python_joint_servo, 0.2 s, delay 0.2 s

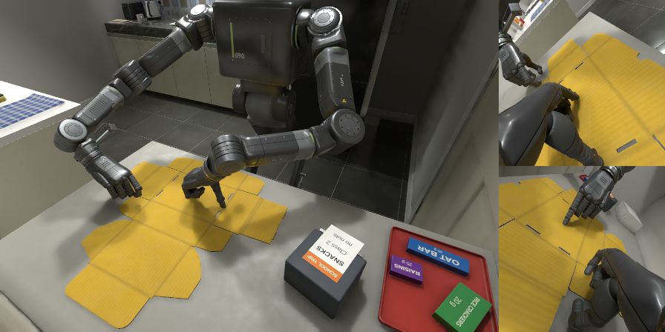R joints 63 25 -64 45 107 -73 -85, 562 -148 14, 0 12 -99, -2 99 12, 28, tips 16 17 106, 16 76 108, 6 44 74, -10 40 66, -21 39 60. L joints 50 26 -56 82 80 -70 -50, 466 54 12, 1 0 -100, -1 100 0, 74, tips 15 14 122, 15 -106 123, 6 -44 75, -10 -40 67, -21 -39 60. Torso joints 348. Base. Camera 860 433 537, -68 -39 -62, -48 88 -3
right.servo_j([1.106, 0.428, -1.117, 0.783, 1.872, -1.280, -1.477])
right.gripper.move(0.028)
right.move_thumb(0.016, 0.017, 0.106)
right.move_index(0.016, 0.076, 0.108)
right.move_middle(0.006, 0.044, 0.074)
right.move_ring(-0.010, 0.040, 0.066)
right.move_little(-0.021, 0.039, 0.060)
left.servo_j([0.865, 0.459, -0.980, 1.432, 1.397, -1.225, -0.881])
left.gripper.move(0.074)
left.move_thumb(0.015, 0.014, 0.122)
left.move_index(0.015, -0.106, 0.123)
left.move_middle(0.006, -0.044, 0.075)
left.move_ring(-0.010, -0.040, 0.067)
left.move_little(-0.021, -0.039, 0.060)
torso.move(0.348)
base.move(0.000, 0.000, 0.000)

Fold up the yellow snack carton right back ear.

right.servo_j([1.112, 0.339, -1.130, 0.650, 1.844, -1.286, -1.546])
right.move_ring(-0.010, 0.041, 0.066)
right.move_little(-0.022, 0.039, 0.059)
left.servo_j([0.852, 0.454, -0.987, 1.405, 1.399, -1.219, -0.911])
left.gripper.move(0.058)
left.move_thumb(0.013, 0.000, 0.126)
left.move_index(0.017, -0.100, 0.125)
left.move_middle(0.006, -0.043, 0.075)
